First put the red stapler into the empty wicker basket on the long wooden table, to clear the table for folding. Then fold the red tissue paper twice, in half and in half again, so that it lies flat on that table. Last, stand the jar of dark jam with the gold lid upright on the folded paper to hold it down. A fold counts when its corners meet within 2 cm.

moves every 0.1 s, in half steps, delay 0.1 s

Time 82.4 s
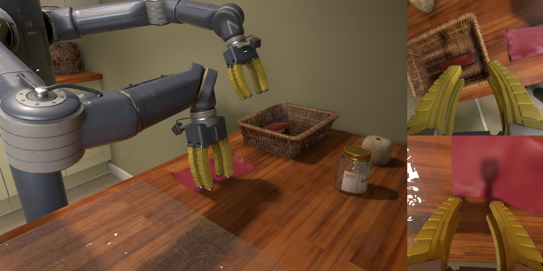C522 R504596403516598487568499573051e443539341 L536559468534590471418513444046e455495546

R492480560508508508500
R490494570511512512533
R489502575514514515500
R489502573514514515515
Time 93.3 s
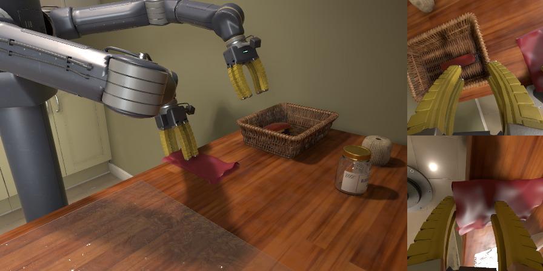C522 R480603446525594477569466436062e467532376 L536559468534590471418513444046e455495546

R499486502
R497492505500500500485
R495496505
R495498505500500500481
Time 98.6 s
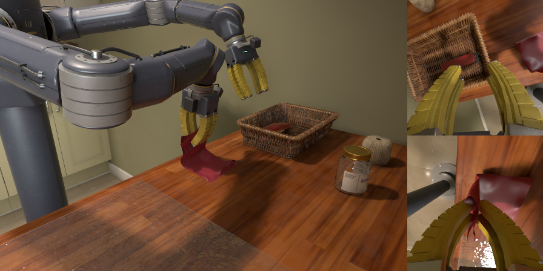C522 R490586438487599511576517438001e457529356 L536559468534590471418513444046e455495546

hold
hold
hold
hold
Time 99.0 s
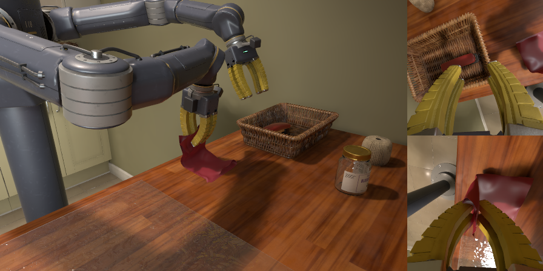C522 R490586438487599511576517438001e457529356 L536559468534590471418513444046e455495546

hold
hold
hold
hold
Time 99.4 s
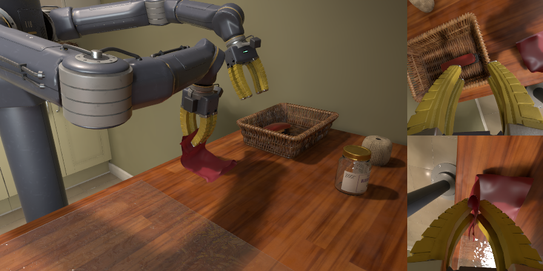C522 R490586438487599511576517438001e457529356 L536559468534590471418513444046e455495546

hold
hold
hold
hold
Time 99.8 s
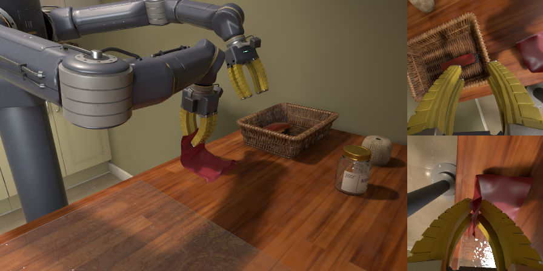C522 R490586438487599511576517438001e457529356 L536559468534590471418513444046e455495546

hold
hold
hold
hold
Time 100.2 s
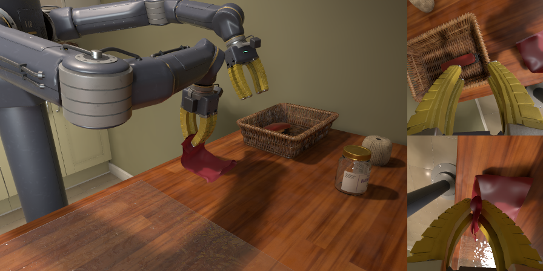C522 R490586438487599511576517438001e457529356 L536559468534590471418513444046e455495546

hold
hold
hold
hold
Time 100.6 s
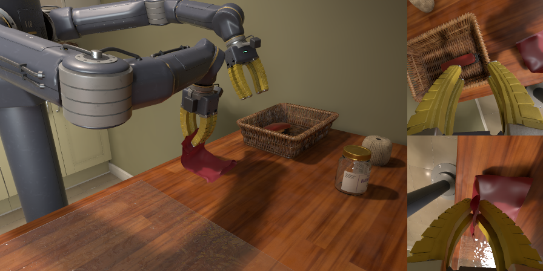C522 R490586438487599511576517438001e457529356 L536559468534590471418513444046e455495546

hold
hold
hold
hold
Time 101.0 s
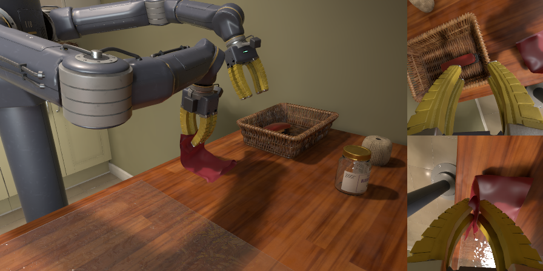C522 R490586438487599511576517438001e457529356 L536559468534590471418513444046e455495546

hold
hold
hold
hold
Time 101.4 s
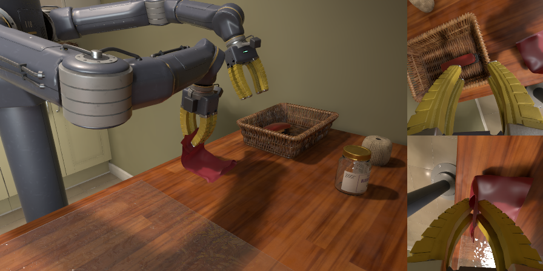C522 R490586438487599511576517438001e457529356 L536559468534590471418513444046e455495546

hold
hold
hold
hold
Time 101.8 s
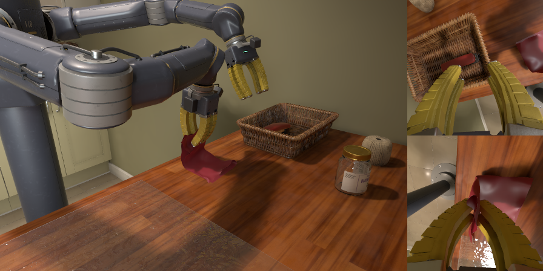C522 R490586438487599511576517438001e457529356 L536559468534590471418513444046e455495546

hold
hold
hold
hold
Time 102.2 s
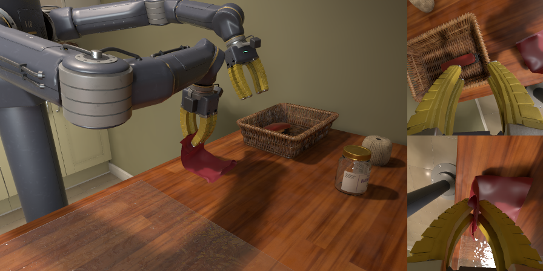C522 R490586438487599511576517438001e457529356 L536559468534590471418513444046e455495546

hold
hold
hold
hold
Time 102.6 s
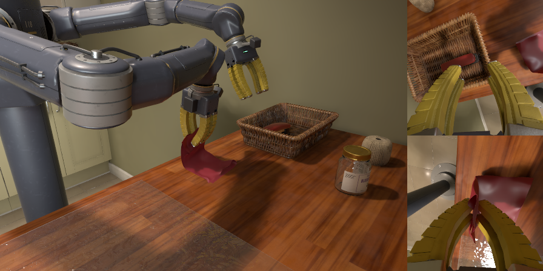C522 R490586438487599511576517438001e457529356 L536559468534590471418513444046e455495546

hold
hold
hold
hold
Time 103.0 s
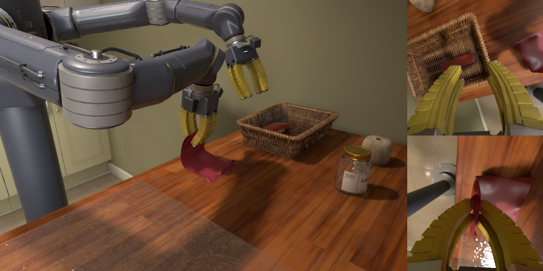C522 R490586438487599511576517438001e457529356 L536559468534590471418513444046e455495546

hold
hold
hold
hold
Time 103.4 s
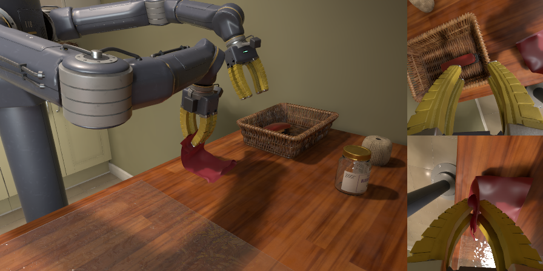C522 R490586438487599511576517438001e457529356 L536559468534590471418513444046e455495546

hold
hold
hold
hold
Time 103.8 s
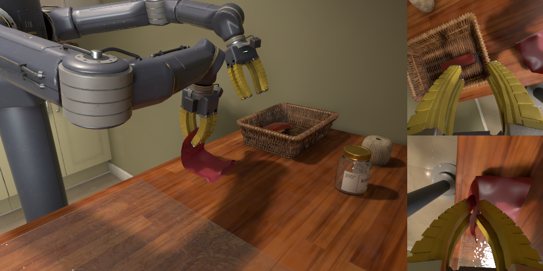C522 R490586438487599511576517438001e457529356 L536559468534590471418513444046e455495546

hold
hold
hold
hold
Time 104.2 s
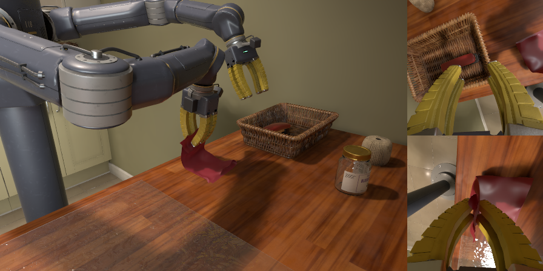C522 R490586438487599511576517438001e457529356 L536559468534590471418513444046e455495546

hold
hold
hold
hold
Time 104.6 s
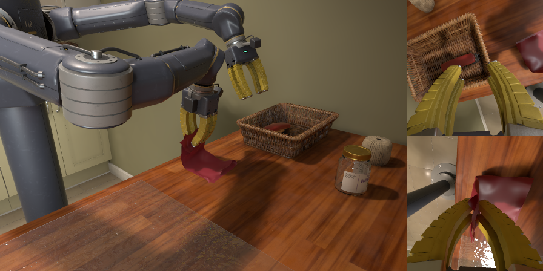C522 R490586438487599511576517438001e457529356 L536559468534590471418513444046e455495546

hold
R514498488506500509500
R527498477512498516500
R533504474515496521500
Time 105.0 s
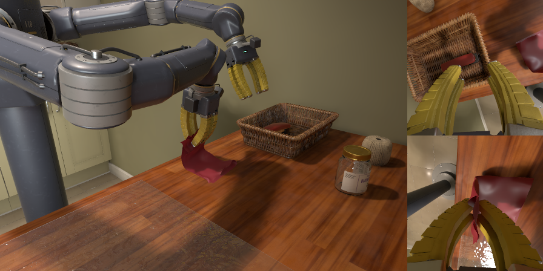C522 R491586438484598513576520438001e457529355 L536559469534590471418513444046e455495546

R529508477518496524500
R529514477521496526500
R529520477520496524500
R526526479515498519500
